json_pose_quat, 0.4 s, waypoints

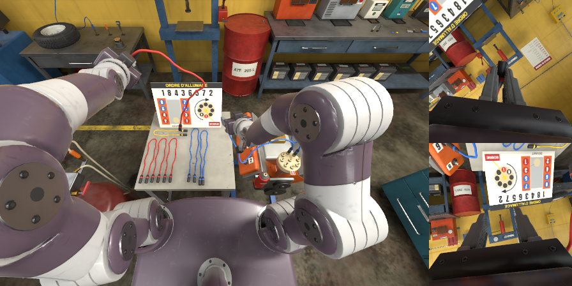R 469 -64 1218, 79 25 -56, -29 96 3, 50. L 498 271 1455, 93 18 -32, 13 66 74, 14. Base. Head 0 57. Camera 10 0 1742, 54 0 -84, 0 -100 0
{"right": {"position": [0.469, -0.064, 1.218], "rotation": [0.461, -0.123, 0.875, 0.081], "gripper": 0.050}, "left": {"position": [0.498, 0.271, 1.455], "rotation": [0.500, 0.282, 0.762, 0.300], "gripper": 0.014}, "base": [0.000, 0.000, 0.000], "head": [0.001, 0.999]}

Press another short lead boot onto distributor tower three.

{"right": {"position": [0.468, 0.083, 1.173], "rotation": [0.415, -0.229, 0.858, 0.197]}, "left": {"position": [0.500, 0.272, 1.454], "rotation": [0.501, 0.282, 0.762, 0.299], "gripper": 0.000}}
